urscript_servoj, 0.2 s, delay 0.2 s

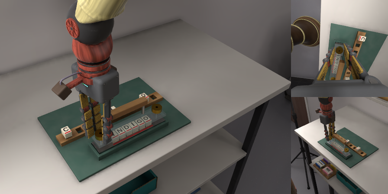R joints -16 15 37 92 0 35 88, 549 155 72, 0 0 -100, 95 31 0, 32. Torso joints 254. Camera 69 340 597, 65 -42 -64, -52 -86 3
servoj([-0.2879, 0.2705, 0.6426, 1.6089, 0.0033, 0.6150, 1.5394])
rq_move(193)
set_torso([0.254])

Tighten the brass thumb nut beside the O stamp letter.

servoj([-0.2880, 0.2415, 0.6265, 1.6199, 0.0033, 0.6489, 1.5395])
